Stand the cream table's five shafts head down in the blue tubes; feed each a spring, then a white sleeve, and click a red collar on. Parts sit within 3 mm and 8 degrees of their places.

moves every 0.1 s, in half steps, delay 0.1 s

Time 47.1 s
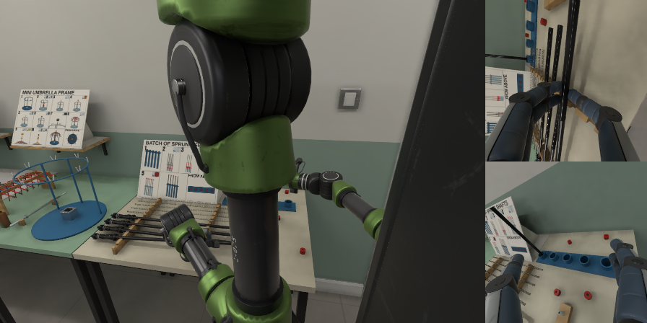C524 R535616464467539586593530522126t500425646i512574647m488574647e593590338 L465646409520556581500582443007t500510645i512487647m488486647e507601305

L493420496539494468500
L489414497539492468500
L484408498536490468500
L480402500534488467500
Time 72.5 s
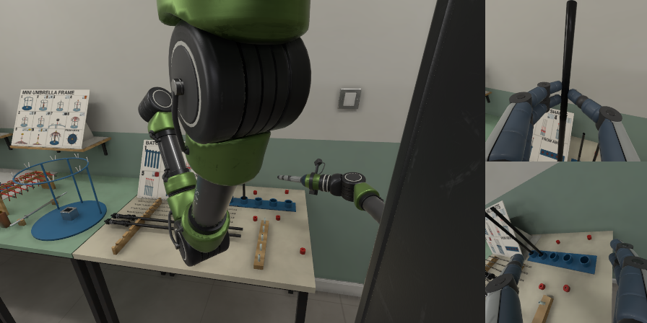C524 R552616462467539586593530522126t500425646i512574647m488574647e600593332 L464530461495500600600502505007t500510645i512486647m488487647e479593353

L628506548
L624510553500504497500
L618512555
L611514557
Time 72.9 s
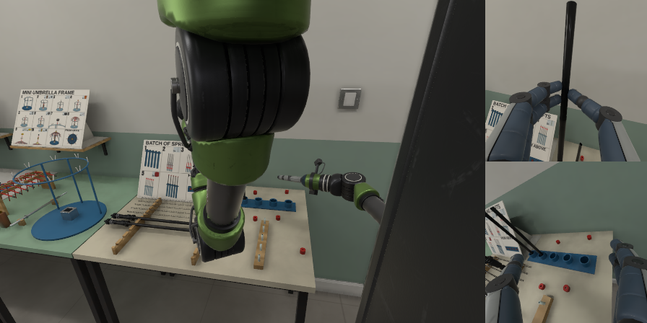C524 R552616462467539586593530522126t500425646i512574647m488574647e600593332 L485532470496500600600501504007t500510645i512486647m488487647e488593356

L605514557500504500500
L595514555
L586512551500504500500
L572512545
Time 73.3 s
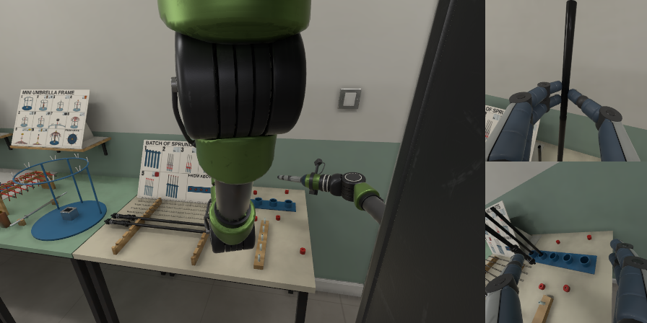C524 R552616462467539586593530522126t500425646i512574647m488574647e600593332 L502534480497500600600500503007t500510645i512486647m488487647e494591360

L559510538
L545508529501502499500
L534506520
L524502513500502500500
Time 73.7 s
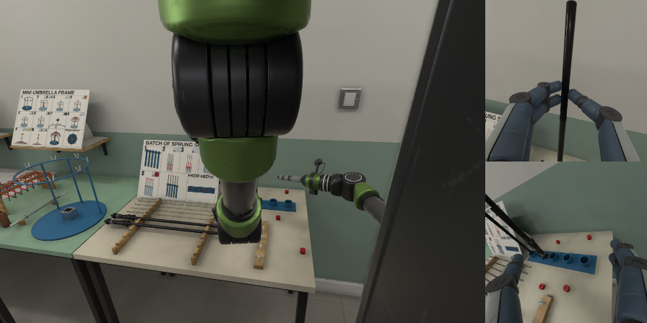C524 R552616462467539586593530522126t500425646i512574647m488574647e600593332 L511537487499500600600500501007t500510645i512486647m488487647e497590363

L515500507
hold
hold
L501498499
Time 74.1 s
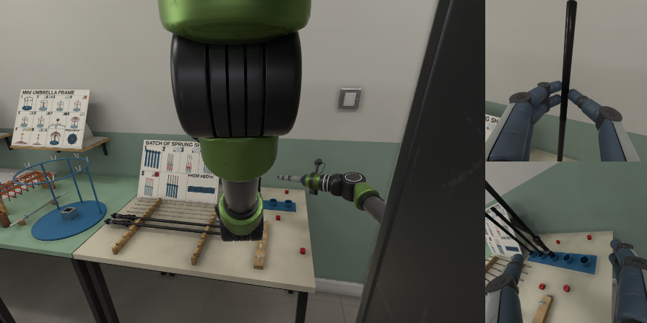C524 R552616462467539586593530522126t500425646i512574647m488574647e600593332 L513537488499500600600500501007t500510645i512486647m488487647e498589364

hold
hold
hold
hold
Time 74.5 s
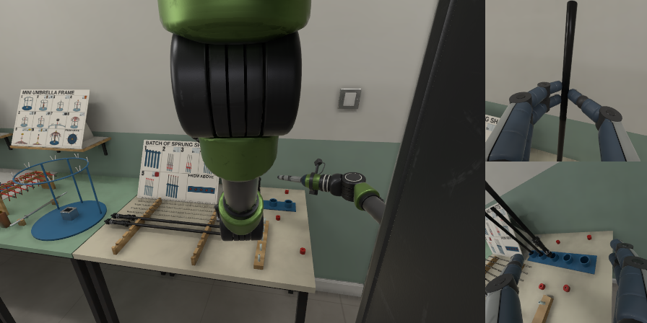C524 R552616462467539586593530522126t500425646i512574647m488574647e600593332 L513537489499500600600500501007t500510645i512486647m488487647e498589364

hold
hold
hold
L500500500
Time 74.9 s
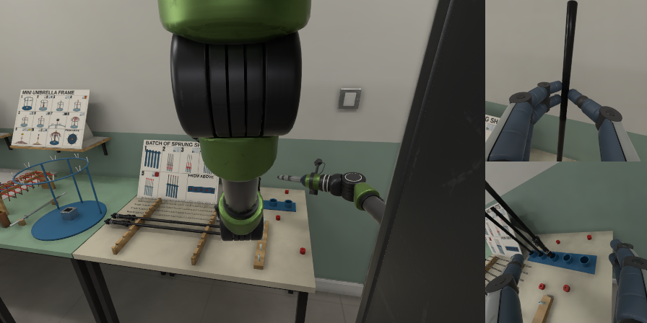C524 R552616462467539586593530522126t500425646i512574647m488574647e600593332 L513537489499500600600500501007t500510645i512486647m488487647e498589364

L500502503
L499502504
L500504506
L501506504
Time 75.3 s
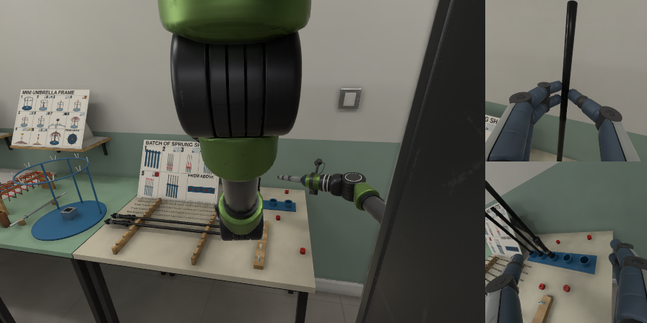C524 R552616462467539586593530522126t500425646i512574647m488574647e600593332 L513538489499500600600500501007t500510645i512486647m488487647e497589364

L501508504
L503508503
L501510501
L503510500
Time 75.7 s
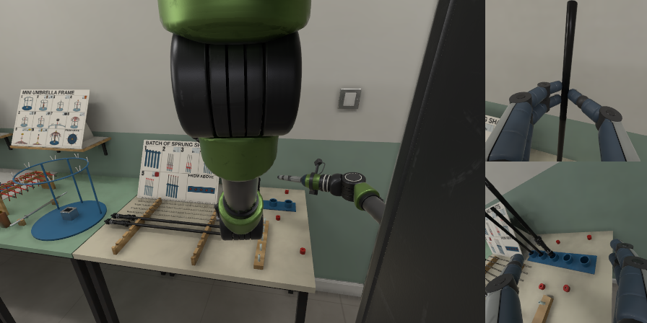C524 R552616462467539586593530522126t500425646i512574647m488574647e600593332 L513539491499500600600500501007t500510645i512486647m488487647e497589364

L501512499
L501512499
L500512497
L500510497
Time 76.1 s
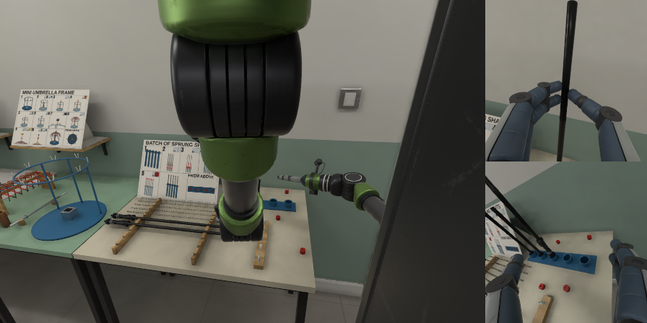C524 R552616462467539586593530522126t500425646i512574647m488574647e600593332 L513542491499500600600500501007t500510645i512486647m488487647e498590363

L501496499
L501496499
hold
hold
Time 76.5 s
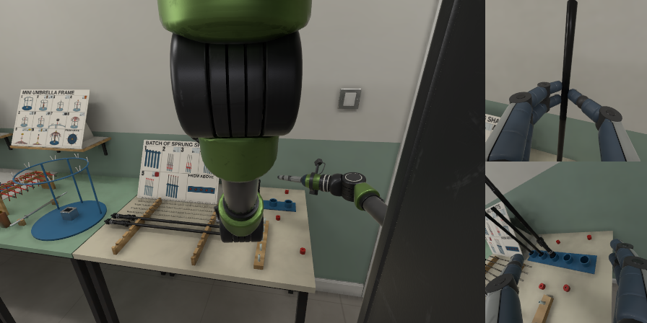C524 R552616462467539586593530522126t500425646i512574647m488574647e600593332 L513542491499500600600500501007t500510645i512486647m488487647e498590363

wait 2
L501496496
hold
L501494499
L501490499
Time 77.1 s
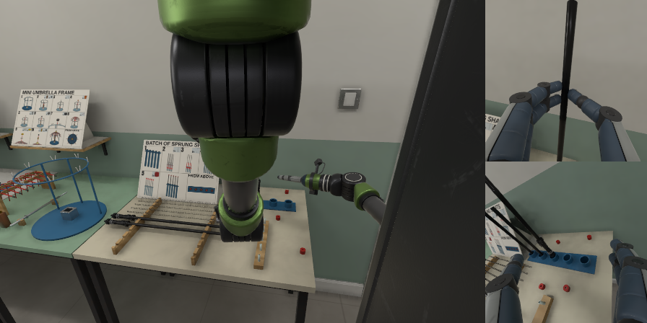C524 R552616462467539586593530522126t500425646i512574647m488574647e600593332 L513541491499500600600500501007t500510645i512486647m488487647e498590363

L500488497
L501486496
L501486496
L501486496
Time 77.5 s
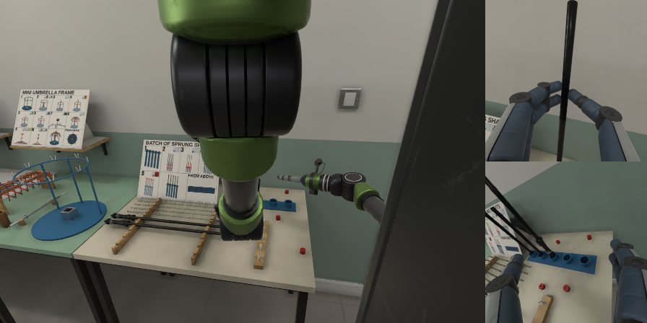C524 R552616462467539586593530522126t500425646i512574647m488574647e600593332 L513540491499500600600500501007t500510645i512486647m488487647e497589364

L503488497
L501488499
hold
L500492497
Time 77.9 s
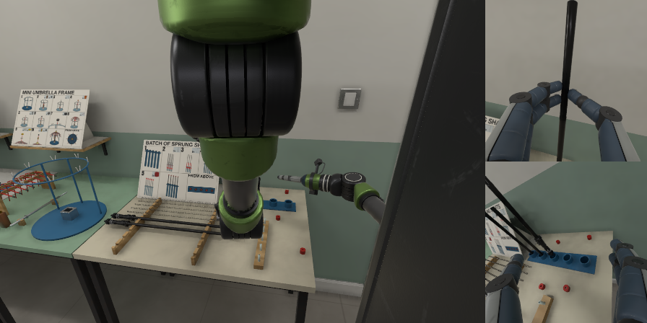C524 R552616462467539586593530522126t500425646i512574647m488574647e600593332 L513538491499500600600500501007t500510645i512486647m488487647e497589365

hold
hold
hold
hold
L501498496
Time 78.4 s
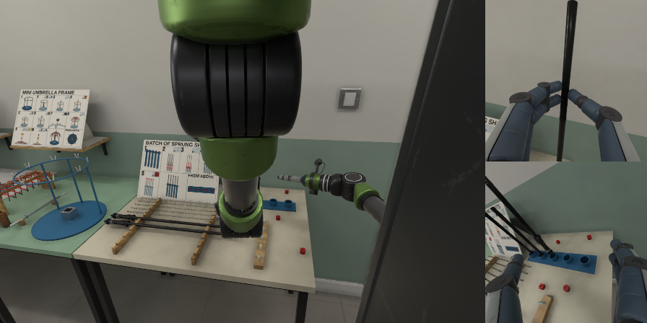C524 R552616462467539586593530522126t500425646i512574647m488574647e600593332 L513538491499500600600500501007t500510645i512486647m488487647e497589365

L503500494
L503502494
L503504494
L503506494
L503510494
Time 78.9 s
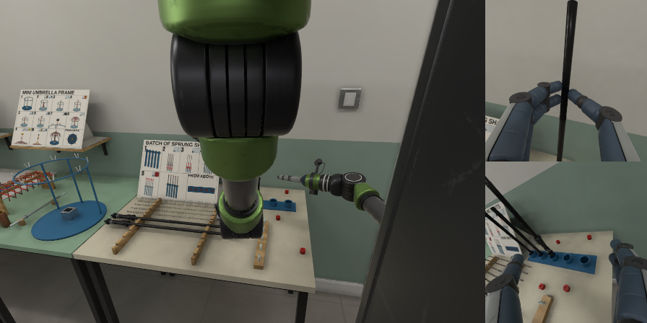C524 R552616462467539586593530522126t500425646i512574647m488574647e600593332 L513538491499500600600500501007t500510645i512486647m488487647e498589364

L503510494
L503512494
L503510497
L503512497
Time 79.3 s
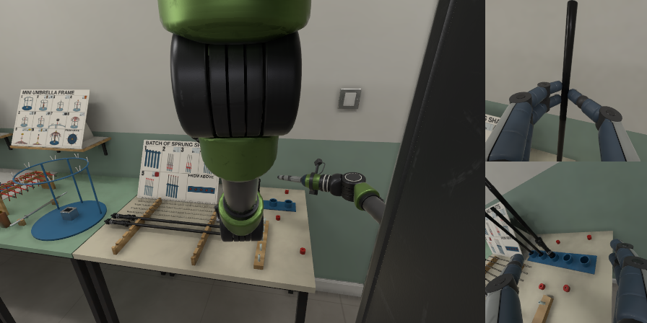C524 R552616462467539586593530522126t500425646i512574647m488574647e600593332 L513541490499500600600500501007t500510645i512486647m488487647e498590363

L503510497
L501508496
L501506496
L500504497
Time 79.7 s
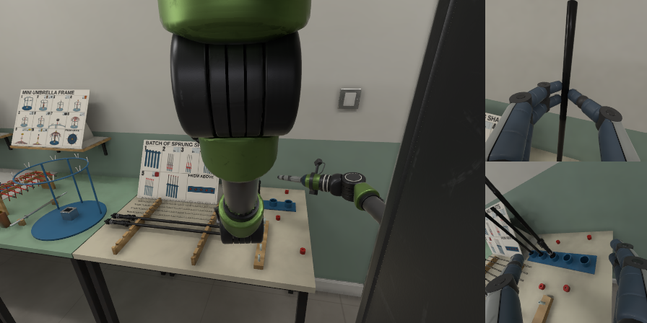C524 R552616462467539586593530522126t500425646i512574647m488574647e600593332 L514543490499500600600500501007t500510645i512486647m488487647e498590362

hold
hold
hold
L503512494
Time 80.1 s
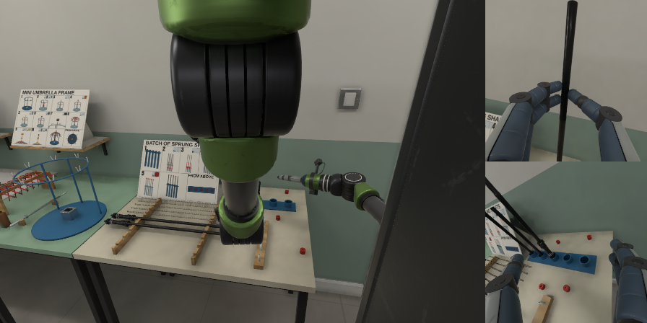C524 R552616462467539586593530522126t500425646i512574647m488574647e600593332 L513543490499500600600500501007t500510645i512486647m488487647e498590362

L506528492
L507554487
L509572486
L510586485
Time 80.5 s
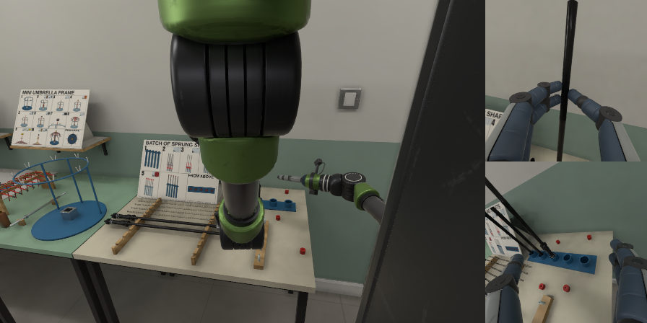C524 R552616462467539586593530522126t500425646i512574647m488574647e600593332 L514551489499500600600500501007t500510645i512486647m488487647e498593357

L509586486
L507586490
L504586493
L501598496
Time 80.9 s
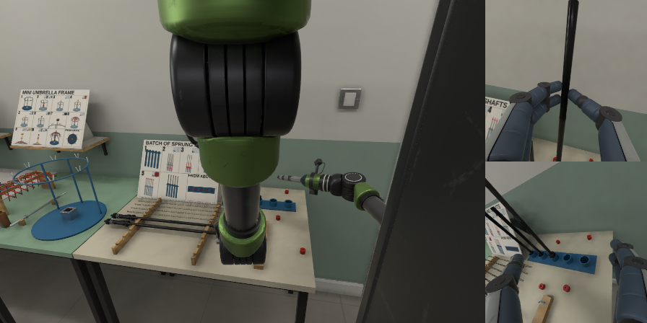C524 R552616462467539586593530522126t500425646i512574647m488574647e600593332 L515565488499500600600500501007t500510645i512486647m488487647e498596351

L501614496
L500628497
L500636497
L500638497
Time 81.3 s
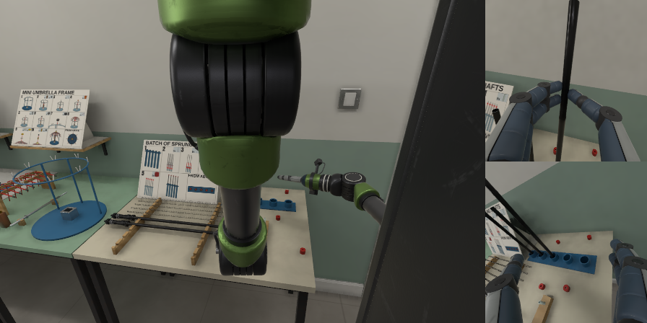C524 R552616462467539586593530522126t500425646i512574647m488574647e600593332 L515585488499500600600500501007t500510645i512486647m488487647e498598346

L501638496
L501636496
L501632496
L500618497
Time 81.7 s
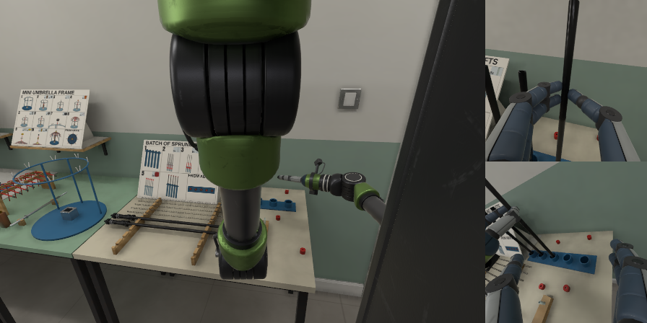C524 R552616462467539586593530522126t500425646i512574647m488574647e600593332 L516608487499500600600500501007t500510645i512486647m488487647e498598345

L500600497
L500570497
L501544499
L501522499
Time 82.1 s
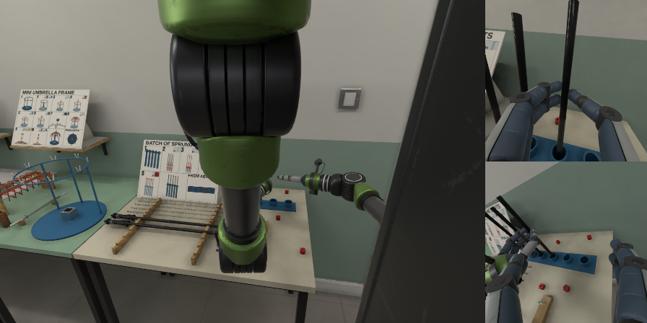C524 R552616462467539586593530522126t500425646i512574647m488574647e600593332 L515622487499500600600500501007t500510645i512486647m488487647e498597349

hold
hold
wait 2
R517498495 L502498490t500496499i500503499m500503499
R535498493 L503498480t500499500i500501500m500501500
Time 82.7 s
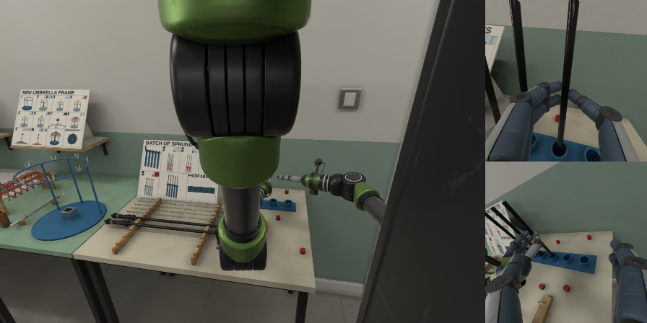C524 R552616462467539586593530522126t500425646i512574647m488574647e600593332 L515624487499500600600500501007t500510645i512486647m488487647e498596349

R565498487 L503498466t500502500i500498500m500499500
R587498483 L501498452501500501500t500503500i500497500m500497500
R585498481 L490504438503504511500t500504500i500496500m500496500
R570498485 L477510428504508527500t500507500i500496500m500495500
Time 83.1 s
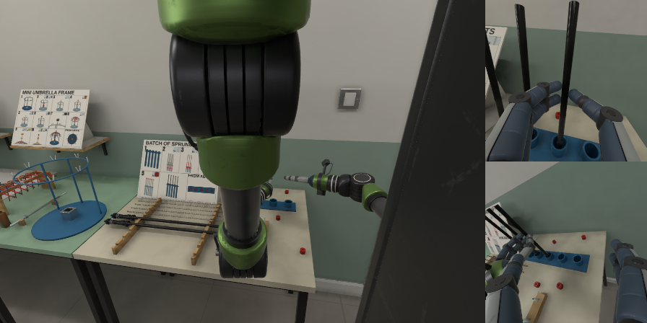C524 R563616460467539586593530522126t500425646i512574647m488574647e604595329 L516624482499500600600501501011t500513646i512484647m488485647e498599342

R541498491 L461520423506512544500m500498500
L450526423506516555500i500499499
L445530423506518561500
L442532423503520564500
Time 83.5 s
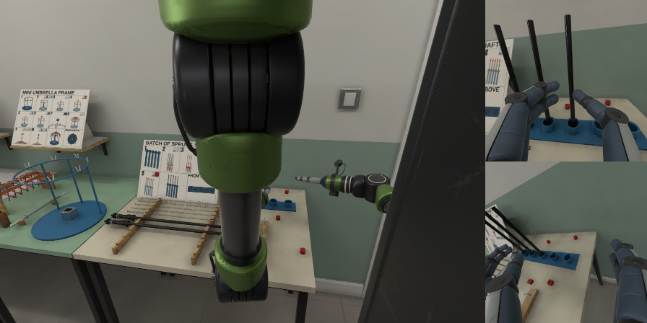C524 R570616459467539586593530522126t500425646i512574647m488574647e606595328 L509627470507498600597525494020t500519646i512482647m488482647e497601331

L440532424499520565500
L439530426495518564500
L435530427491518565500
L432530427488516565500
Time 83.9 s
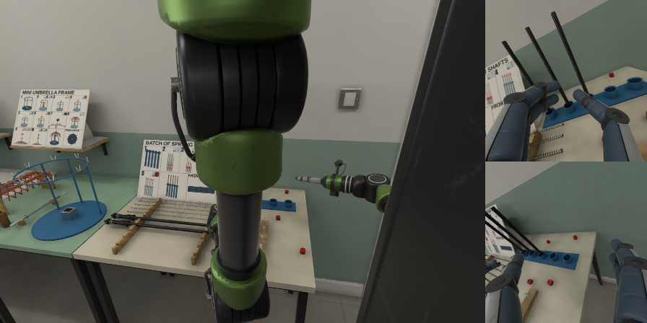C524 R570616459467539586593530522126t500425646i512574647m488574647e606595328 L500632458518502598580557484020t500519646i512482647m488482647e497602323

L429528430485516565500
L427528428481514563500
L426526430476514562500
L426526427472514560500
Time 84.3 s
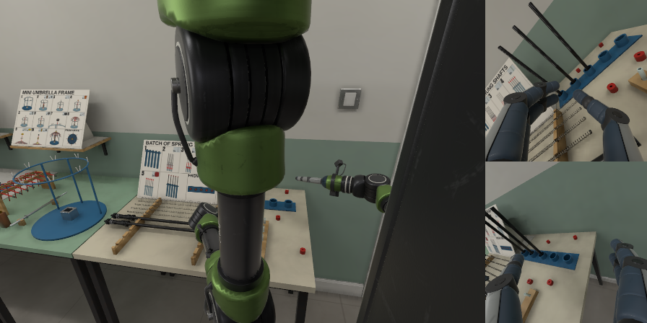C524 R570616459467539586593530522126t500425646i512574647m488574647e606595328 L488638446524518595552580471020t500519646i512482647m488482647e498602318

L423524427471512559500
L425522425467512558500
L429524427462510556500
L437526433460512553500
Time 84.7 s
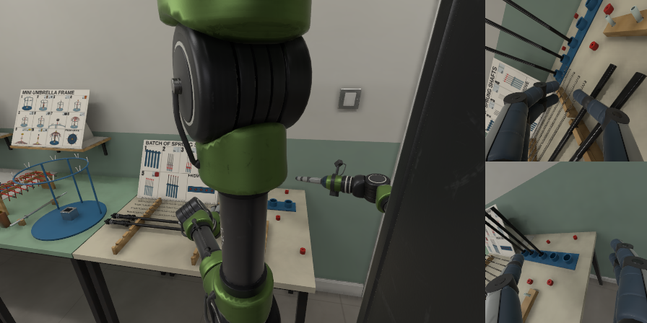C524 R570616459467539586593530522126t500425646i512574647m488574647e606595328 L476643434521542588521586454020t500519646i512482647m488482647e499602315

L453532448457514547500
L471536467458518543500
L487538493468514531500
L497538511480510520500
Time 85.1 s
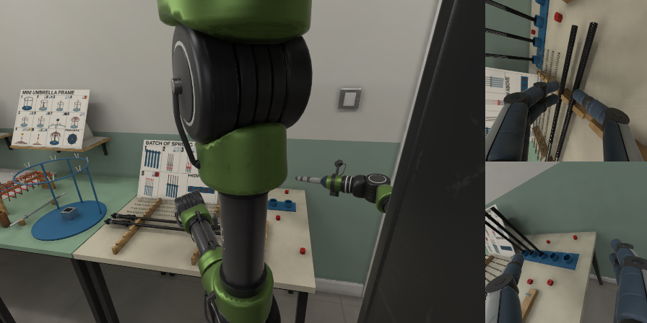C524 R570616459467539586593530522126t500425646i512574647m488574647e606595328 L468649425514565574494576435020t500519646i512482647m488482647e498602318

L503530520
L504522518
hold
L503504506
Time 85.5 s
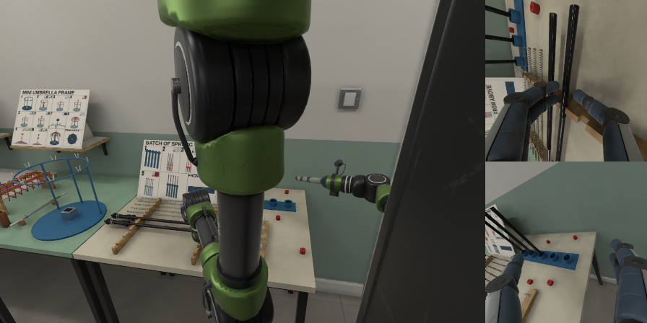C524 R570616459467539586593530522126t500425646i512574647m488574647e606595328 L468654428512571570488571430020t500519646i512482647m488482647e496602322

R503498497
hold
hold
hold
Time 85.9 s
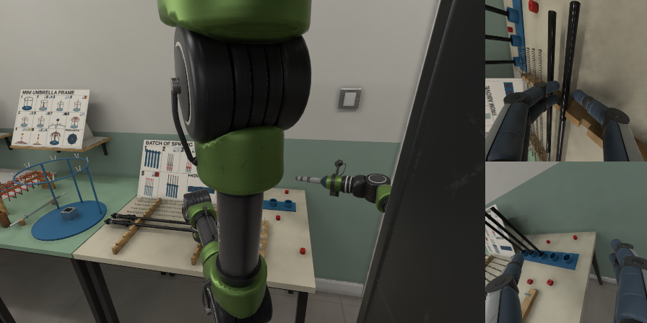C524 R570616459467539586593530522126t500425646i512574647m488574647e606595328 L468655429512571570488571430020t500519646i512482647m488482647e496602322

hold
hold
L500498497
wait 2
Lt500496500i500504500m500505499
hold
Lt500495500i500504500m500505499
Lt500495499i500505499m500505499
Lt500495499i500505499m500505499
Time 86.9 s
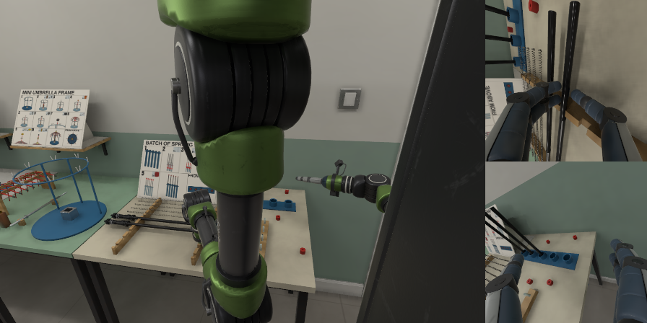C524 R570616459467539586593530522126t500425646i512574647m488574647e606595328 L468655429512571570488571430010t500514645i512487646m488487646e496602322

Lt500494499i500505499m500505499
Li500505499m500505499
hold
Li500505499
Lt500496499
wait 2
L501490499504500496500
L501480499510500490500
L503462497520498483500
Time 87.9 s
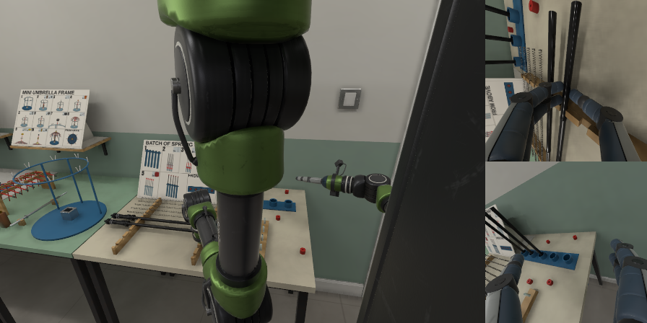C524 R570616459467539586593530522126t500425646i512574647m488574647e606595328 L468654429513570571489572431007t500513646i512488647m488488647e496602321

R500498497 L501446496527498476500
L500434497534496472500
L499428496537496469500
L494422497537494469500
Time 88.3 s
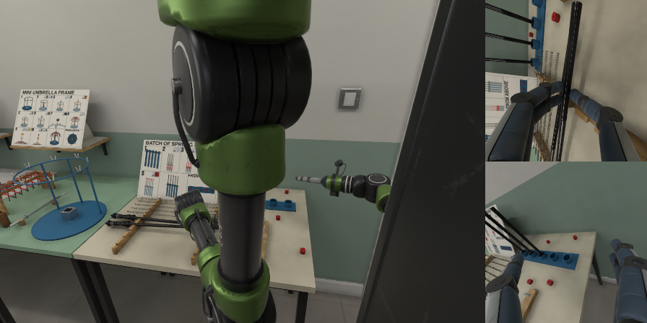C524 R570616459467539586593530522126t500425646i512574647m488574647e606595328 L468646429520556580500582443007t500513646i512488647m488488647e498602317

L492416497536492468500
L486410497536492468500
L483404500534490467500
L477400500534488467500
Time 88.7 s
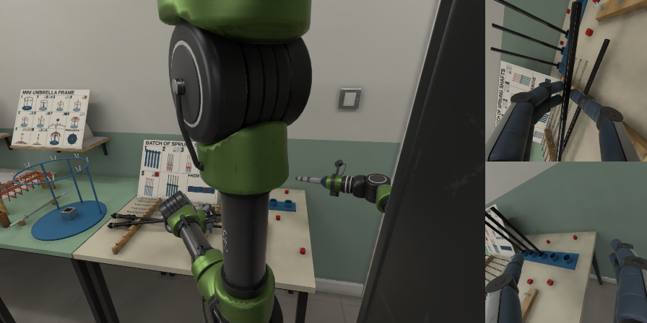C524 R570616459467539586593530522126t500425646i512574647m488574647e606595328 L467631429525535590518590460007t500513646i512489647m488488647e500602315

L475398500533486465500
L469394502530486465500
L465392504529486464500
L457388505526486464500
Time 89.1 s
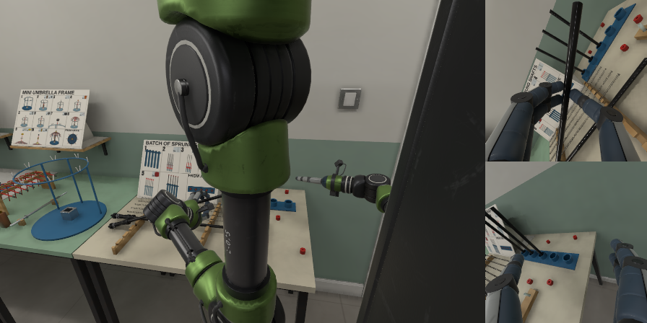C524 R570616459467539586593530522126t500425646i512574647m488574647e606595328 L462614430522514597538590479007t500513646i512489647m488488647e499602315

L452388505523484464500
L445388506520484464500
L440390508517486463500
L435392510513488465500
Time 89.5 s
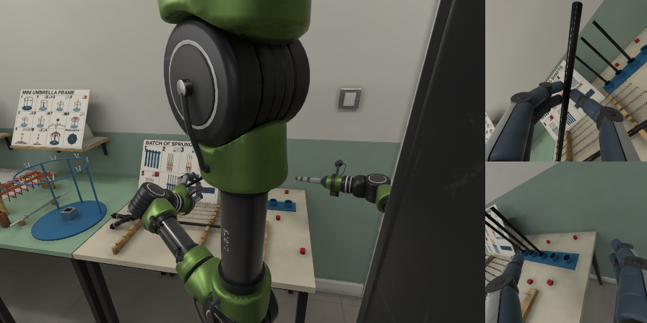C524 R570616459467539586593530522126t500425646i512574647m488574647e606595328 L454596431514498599558582494007t500513646i512489647m488488647e495602319

L429396510509490466500
L425400512503492466500
L419404512500494466500
L415408513498498466500
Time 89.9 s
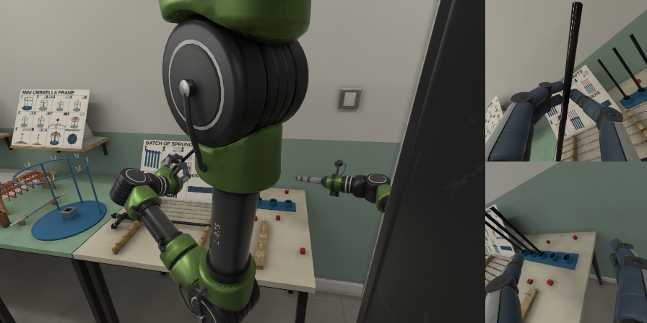C524 R570616459467539586593530522126t500425646i512574647m488574647e606595328 L442579433507492599573569501007t500513646i512489647m488488647e485601327

L409412513496500467500
L405416514495500466500
L401422513495500466500
L397428514495498466500
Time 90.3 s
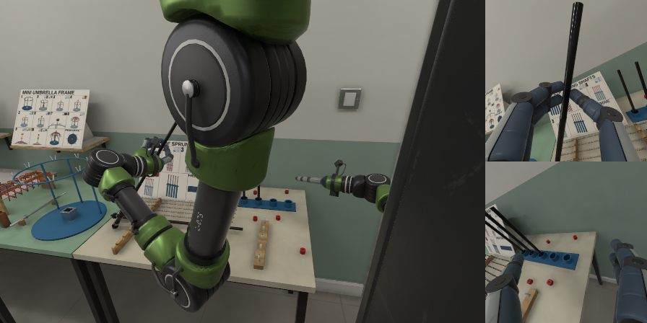C524 R570616459467539586593530522126t500425646i512574647m488574647e606595328 L427565436505493600585553499007t500513646i512489647m488488647e470596336

L394432514495498466500
L389438515495500466500
L392446515496500467500
L404456513498500472500
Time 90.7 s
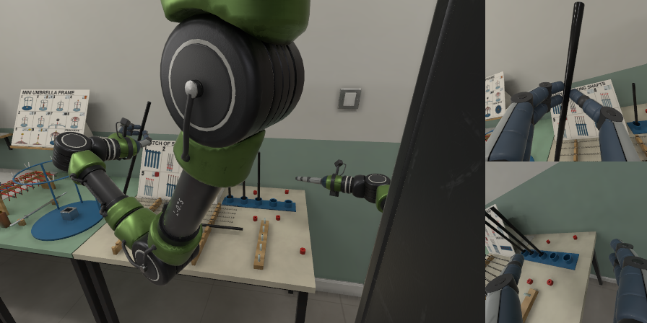C524 R570616459467539586593530522126t500425646i512574647m488574647e606595328 L409555439504496600593536498007t500513646i512489647m488488647e454587343

L425468509497498477500
L455478505
L479488501
hold
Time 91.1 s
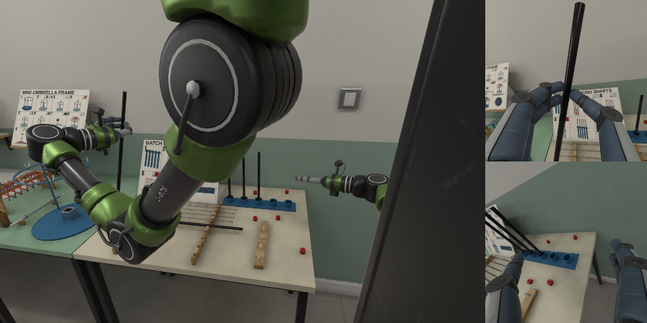C524 R570616459467539586593530522126t500425646i512574647m488574647e606595328 L397550441503497600597524498007t500513646i512489647m488488647e447581346

hold
L503498497500500500500
hold
L501496499
L497494500499500499500
L494488503
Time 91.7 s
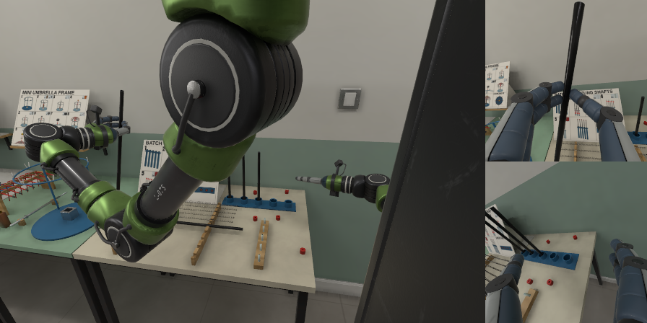C524 R570616459467539586593530522126t500425646i512574647m488574647e606595328 L396550441503497600597524498007t500513646i512489647m488488647e446580346

L491480503499498496500
L490470501500498494500
L487460501500498492500
L489450503500496492500
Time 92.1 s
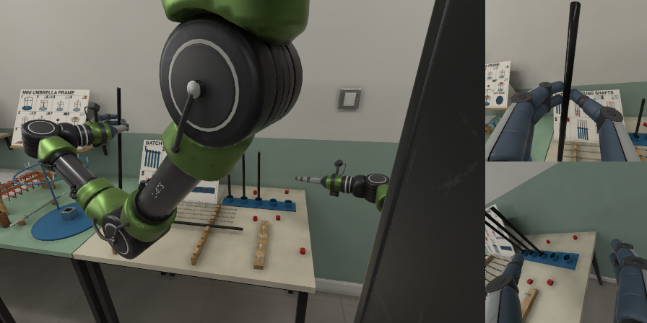C524 R570616459467539586593530522126t500425646i512574647m488574647e606595328 L394547442502498600598521498007t500513646i512488647m488489646e444578347

L494442506499496490500
L506438509500496489500
L518436510499496487500
L535442513499496487500
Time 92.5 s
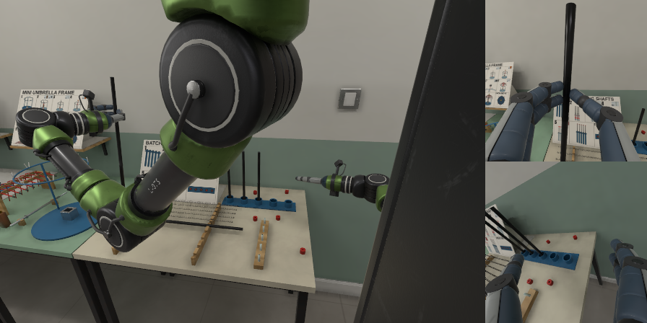C524 R570616459467539586593530522126t500425646i512574647m488574647e606595328 L393538444500498600599515500007t500513646i512488647m488489646e442576349

L555448516500496489500
L576458518502498490500
L597468520500498492500
L616478521500500494500
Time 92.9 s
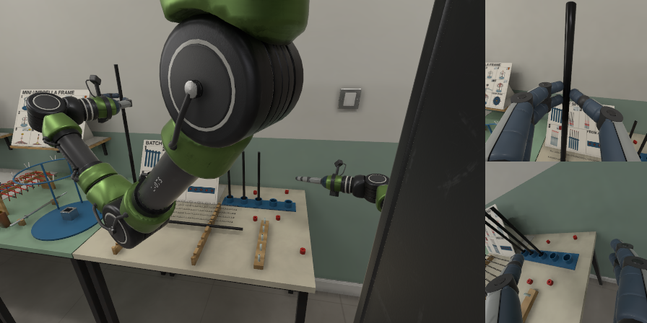C524 R570616459467539586593530522126t500425646i512574647m488574647e606595328 L402530447498499600600509502007t500513646i512488647m488489646e446578351

L631486523500500494500
L641492525
L648496523500500497500
L652500525500500497500
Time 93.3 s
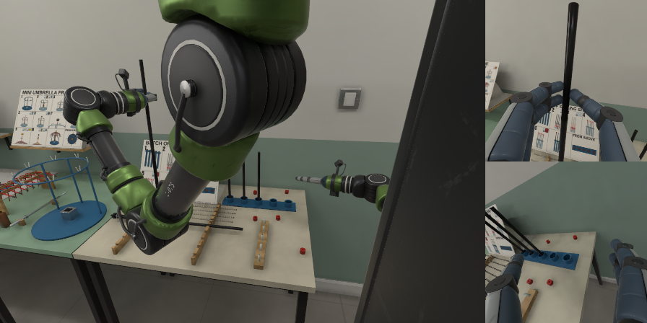C524 R570616459467539586593530522126t500425646i512574647m488574647e606595328 L423528451497499600600506503007t500513646i512488647m488489646e458585352

L655500525
L657502523501502496500
L657502523
L655502525500502497500
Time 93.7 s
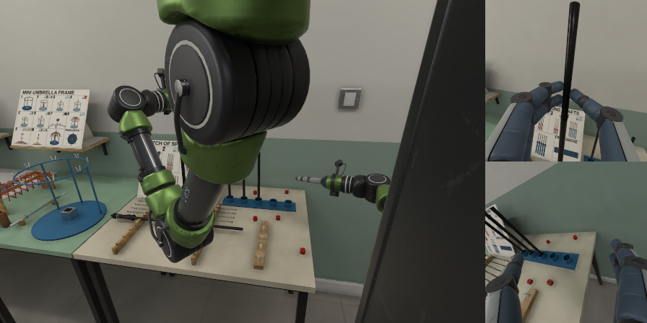C524 R570616459467539586593530522126t500425646i512574647m488574647e606595328 L449529456497500600600504503007t500513646i512488647m488489647e471591352

L654502526500500497500
L652502528500500497500
L651504529
L648506532500502497500
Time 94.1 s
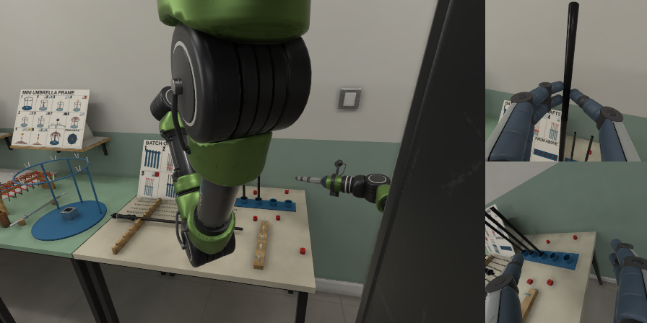C524 R570616459467539586593530522126t500425646i512574647m488574647e606595328 L474530461497500600600502503007t500513646i512488647m488489647e483594352

L644506536
L638508539500502497500
L634510543
L627514547
